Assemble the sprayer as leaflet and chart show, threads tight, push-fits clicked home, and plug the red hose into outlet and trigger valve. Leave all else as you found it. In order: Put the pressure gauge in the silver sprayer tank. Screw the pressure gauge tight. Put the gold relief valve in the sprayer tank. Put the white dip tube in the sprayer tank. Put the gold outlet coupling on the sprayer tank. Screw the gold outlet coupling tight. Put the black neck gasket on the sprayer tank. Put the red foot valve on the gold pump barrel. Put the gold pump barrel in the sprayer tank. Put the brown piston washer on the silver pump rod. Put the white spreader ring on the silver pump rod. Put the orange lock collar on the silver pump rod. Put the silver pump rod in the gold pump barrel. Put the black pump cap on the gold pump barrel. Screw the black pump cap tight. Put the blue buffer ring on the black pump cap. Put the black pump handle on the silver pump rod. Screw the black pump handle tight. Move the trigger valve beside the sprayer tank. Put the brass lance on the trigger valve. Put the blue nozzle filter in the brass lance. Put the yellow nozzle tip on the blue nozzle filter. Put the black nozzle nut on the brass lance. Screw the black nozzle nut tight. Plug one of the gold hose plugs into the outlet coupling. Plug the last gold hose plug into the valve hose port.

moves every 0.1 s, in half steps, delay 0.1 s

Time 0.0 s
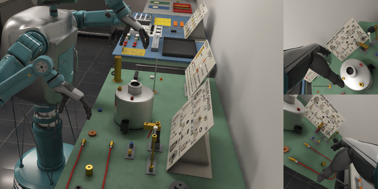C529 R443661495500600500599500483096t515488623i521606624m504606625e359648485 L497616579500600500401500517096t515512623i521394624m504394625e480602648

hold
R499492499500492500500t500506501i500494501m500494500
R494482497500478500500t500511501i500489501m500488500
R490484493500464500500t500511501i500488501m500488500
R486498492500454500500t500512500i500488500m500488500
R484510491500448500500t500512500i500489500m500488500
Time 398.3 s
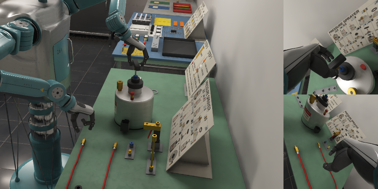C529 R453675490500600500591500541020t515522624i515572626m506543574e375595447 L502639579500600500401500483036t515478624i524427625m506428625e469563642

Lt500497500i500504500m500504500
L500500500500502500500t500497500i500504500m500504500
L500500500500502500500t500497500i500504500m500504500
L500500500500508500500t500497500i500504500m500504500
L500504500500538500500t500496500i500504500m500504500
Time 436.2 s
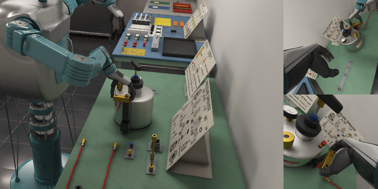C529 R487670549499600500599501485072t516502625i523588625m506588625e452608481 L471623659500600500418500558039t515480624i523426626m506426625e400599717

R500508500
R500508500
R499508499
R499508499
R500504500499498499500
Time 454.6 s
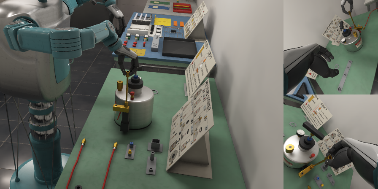C529 R492638548500600500597500525009t515536624i524559625m507559625e445581472 L471623659500600500418500558039t515480624i523426626m506426625e400598717

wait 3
R500500500
hold
R500502500
hold
hold
Rt501509497i499496498m499495498
Rt500501500i500499500m500499500
Rt500499500i500501500m500501500
Rt500499500i500502500m501502500
Rt500498500i500502500m500503500
Rt500498500i500503500m500503500
Rt500491500i500509500m500509500
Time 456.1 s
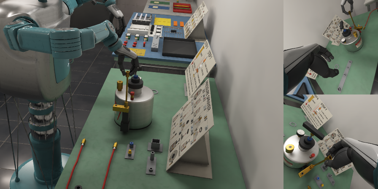C529 R492638548500600500597500525014t515533625i524561625m507562625e445581472 L471623659500600500418500558039t515480624i523426626m506426625e400598717

Ri500507500m500507500
Ri500505500
hold
hold
hold
R500486500e497484500
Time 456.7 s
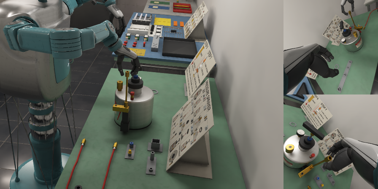C529 R492638548500600500597500525030t515524624i524569625m507569625e445581472 L471623659500600500418500558039t515480624i523426626m506426625e400598717

R500464500
R500460500
R500478500
R500494500
hold
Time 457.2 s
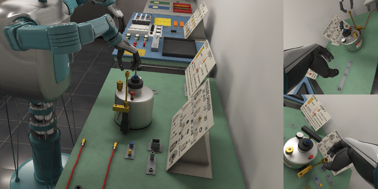C529 R492632548500600500597500525030t515524624i524569625m507569625e444577472 L471623659500600500418500558039t515480624i523426626m506426625e400599717

hold
R500476500
R500456500
R500464500
hold
hold
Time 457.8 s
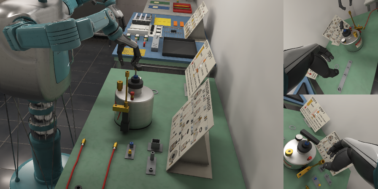C529 R492625548500600500597500525030t515524624i524569625m507569625e443574472 L471623659500600500418500558039t515480624i523426626m506426625e400599717

hold
Rt500499500i500502500
Rt500491501i499511502m499492496
Rt500479502i497524502m498479478
Rt500473500i495530499m499477463
Rt500472497i495525496m502486460
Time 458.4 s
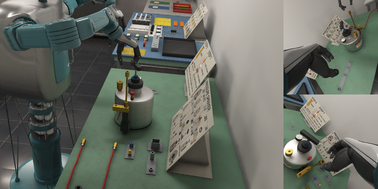C529 R492625548500600500597500525040t515516626i523581628m504559618e443574472 L471623659500600500418500558039t515480624i523426626m506426625e400599717

Ri494514497
Rm500498489
Rm500499494
Rm500499496
R503522491t500510501i499496501
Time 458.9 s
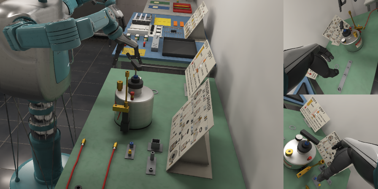C529 R492625548500600500597500525071t515488623i516605624m506544577e443574472 L471623659500600500418500558039t515480624i523426626m506426625e400599717

R508562474t500516501i500490501
R512592461t500515501i500487501e488546472
R513600457500500497500t500513500i500490500
R511600459t500513500i500490499
R511600459t500514500i500489500
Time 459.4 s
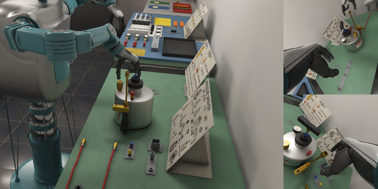C529 R494642541501600500597499525048t515505624i515591626m506544575e441583468 L471623659500600500418500558039t515480624i523426626m506426625e400598717

R513600457501500499500t500513500i500489500
R511600459503500497500t500510500i500488500e484550485
R511600459501500496500t500508500i500488500e487546491
R513598460t500500499i500496500
R513598460t501512497i501486497m500500497
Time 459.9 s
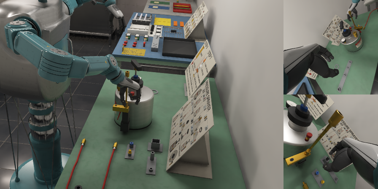C529 R498669530503600501597497525021t515522624i515574626m506544575e438597463 L471623659500600500418500558039t515480624i523426626m506426625e400599717

R511600459500500497500t500502500i500496500m501500500
R510600460t501506499i501491498m500500499
R510598466t501515496i502483495m500500498e496548510
R509574476501500499500t500500501i500499500m500500501e500536511
R502534489t499494502i498508502e499518504
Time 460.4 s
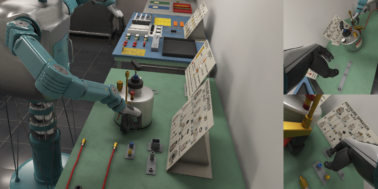C529 R501696520504600501597496525005t516532622i517560623m506544573e436611464 L471623659500600500418500558039t515480624i523426626m506426625e400598717

R500508497t499489503m500500502
hold
hold
Ri500501500
hold
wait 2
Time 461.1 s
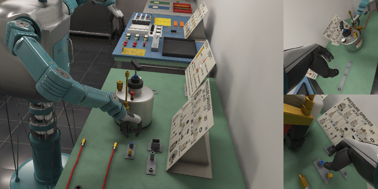C529 R501700518504600501597496525016t515525625i515568625m506543574e435614465 L471623659500600500418500558039t515480624i523426626m506426625e400598717

R500524500
R500550500
R500554500
R500542500
R500524500
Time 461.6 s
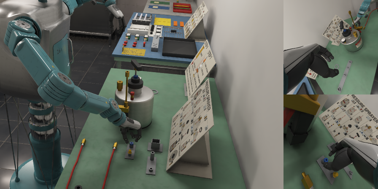C529 R501709518504600501597496525016t515525625i515568625m506543574e436619467 L471623659500600500418500558039t515480624i523426626m506426625e400599717

hold
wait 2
Rt500506500i500496501
hold
Rt500506500i500495500
Rt500505500i501493500
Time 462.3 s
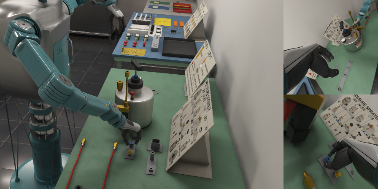C529 R501711518504600501597496525011t515529625i515566626m506543574e436621468 L471623659500600500418500558039t515480624i523426626m506426625e400598717

Rt500505500i501493500
Rt500505500i501494500
Rt500502499i500496499
Rt501506498i501493497m500500498
Rt501507497i501492497m500500497
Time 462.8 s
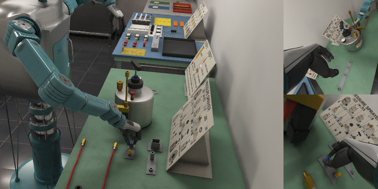C529 R501711518504600501597496525004t515533625i516560626m506543574e436621468 L471623659500600500418500558039t515480624i523426626m506426625e400598717

Rt501509498i501492498m500500497
Rm500500497
Rm500500497
hold
R500488500m500500497
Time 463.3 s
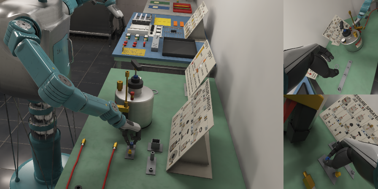C529 R501711518504600501597496525004t515533625i516559626m506544570e436621468 L471623659500600500418500558039t515480624i523426626m506426625e400598717

R500468500
R500464500m500500497e501474490
Re503484494
hold
R500500500m500501498
